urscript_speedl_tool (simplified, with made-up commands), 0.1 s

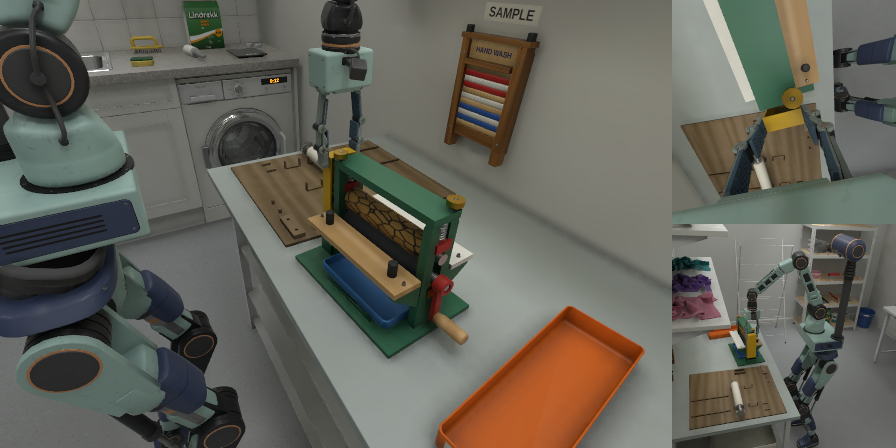R 10 284 670, 0 100 1, -83 1 -56, 59. Base. Camera 519, 1 56 83, 100 -1 0

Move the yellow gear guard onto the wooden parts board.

speedl(in_tool([-0.098, -0.008, -0.014, 0.00, 0.00, 0.00]), a=5)
rq_move(166)
set_base([0.000, 0.000, 0.00])
